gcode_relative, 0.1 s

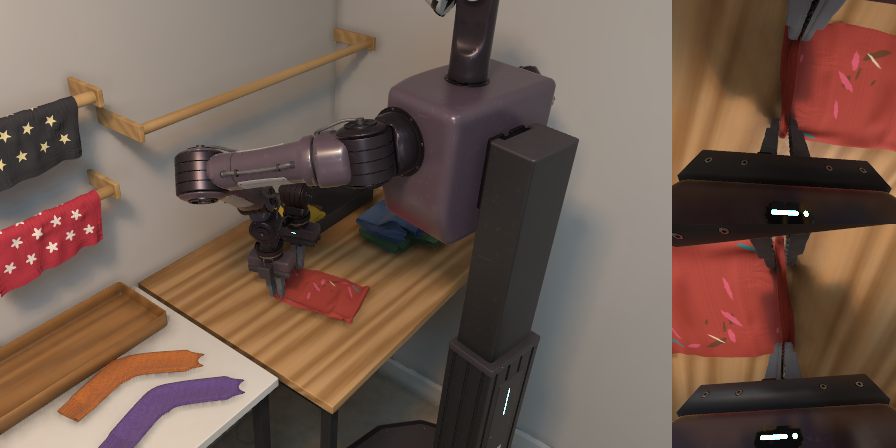R 451 87 825, -6 1 -100, 88 47 -5, 2. L 400 193 814, -2 -11 -99, -87 -48 7, 13. Base. Camera -626 895 1822, 63 -55 -54, -64 -77 3

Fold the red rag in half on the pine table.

T1 G91 G1 X-0.4 Y-0.2 Z0.3 A0.0 B0.0 C0.0 S0.0
T2 G91 G1 X0.0 Y0.0 Z0.0 A0.0 B0.0 C0.0 S12.6
